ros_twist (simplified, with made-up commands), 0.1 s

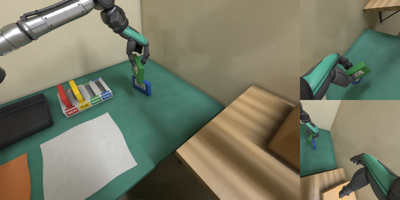R 356 -238 1312, 0 0 -100, 100 0 0, 96, tips 15 -12 123, 21 106 124, 4 106 125, -13 107 122, -28 104 102. L 593 107 1029, -2 11 -99, -46 88 11, 16, tips 15 -31 125, 24 -61 126, 6 -62 125, -10 -42 56, -22 -42 51. Base. Head 6 38. Camera 147 9 1282, 69 8 -72, 10 -100 -1

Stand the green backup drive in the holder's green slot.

right_twist: {linear: {x: 0.000, y: 0.000, z: 0.000}, angular: {x: 0.00, y: 0.00, z: 0.00}}
right_gripper: {position: 0.096}
right_thumb: {thumb_x: 0.000, thumb_y: 0.000, thumb_z: 0.000}
right_index: {index_x: 0.000, index_y: 0.000, index_z: 0.000}
right_middle: {middle_x: 0.000, middle_y: 0.000, middle_z: 0.000}
right_ring: {ring_x: 0.000, ring_y: 0.000, ring_z: 0.000}
right_little: {little_x: 0.000, little_y: 0.000, little_z: 0.000}
left_twist: {linear: {x: -0.017, y: 0.230, z: 0.008}, angular: {x: 0.12, y: -0.02, z: 0.26}}
left_gripper: {position: 0.001}
left_thumb: {thumb_x: 0.000, thumb_y: 0.000, thumb_z: 0.000}
left_index: {index_x: 0.000, index_y: 0.000, index_z: 0.000}
left_middle: {middle_x: 0.000, middle_y: 0.000, middle_z: 0.000}
left_ring: {ring_x: 0.000, ring_y: 0.000, ring_z: 0.000}
left_little: {little_x: 0.000, little_y: 0.000, little_z: 0.000}
cmd_vel: {linear: {x: 0.000, y: 0.000}, angular: {z: 0.00}}
head: {pan: 0.00, tilt: 0.00}
